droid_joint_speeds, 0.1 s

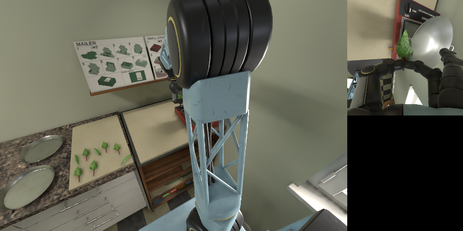R joints -20 11 -35 106 -19 58 78, 621 -216 281, 5 -41 -91, 11 -91 41, 0, tips 0 -13 158, 30 95 176, 0 6 160, -30 95 176. Torso joints 471. Camera 17 165 724, 70 -35 -63, -45 -89 0

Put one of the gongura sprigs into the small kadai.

[0.51, 0.25, -0.07, -0.27, 0.29, -0.18, -0.65, 1.00, 0.000, 0.000, 0.000, 0.000, 0.000, 0.000, 0.000, 0.000, 0.000, 0.000, 0.000, 0.000, 0.000]
